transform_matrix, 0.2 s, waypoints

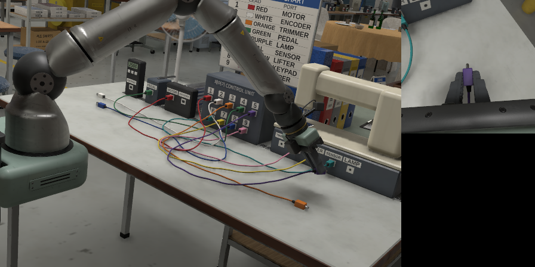R 608 -452 880, 39 -49 -78, -48 -83 28, 15. Base. Camera -615 -978 1364, 75 58 -32, 64 -76 14
matrix: 0.786 -0.476 0.394 0.608 -0.261 -0.834 -0.487 -0.452 0.561 0.280 -0.779 0.880; gripper: 0.015
base: 0.000 0.000 0.000

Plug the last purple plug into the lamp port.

matrix: 0.835 -0.212 0.507 0.679 0.016 -0.913 -0.408 -0.464 0.549 0.349 -0.759 0.877; gripper: 0.000
base: 0.000 0.001 0.000
